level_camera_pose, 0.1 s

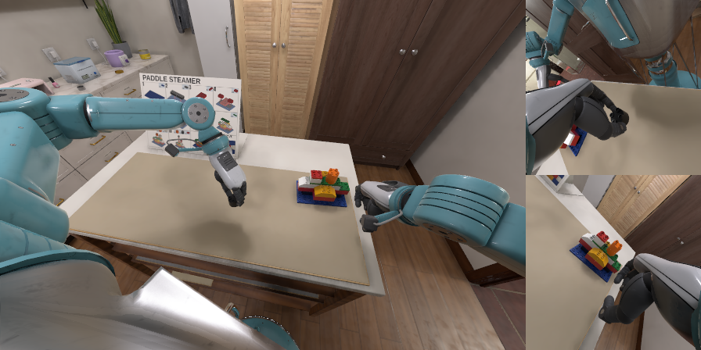R 240 384 225, 0 100 0, 11 0 99, 18, tips 17 24 106, 17 70 107, 6 44 74. L -78 389 280, -1 100 0, -72 0 69, 13, tips 15 -27 124, 16 -68 125, 6 -43 64. Base. Head 27 47. Camera 496, 0 73 68, 100 0 0
R560596306500600500511500599018t500500500i500500500m500500500 L481597320499600500428500569013t500500500i500500500m500500500 B500500500 E500500

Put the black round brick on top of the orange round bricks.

R560596306500600500511500599017 L495595324500600500419500559000t502480494i502520493m500499499 E499500
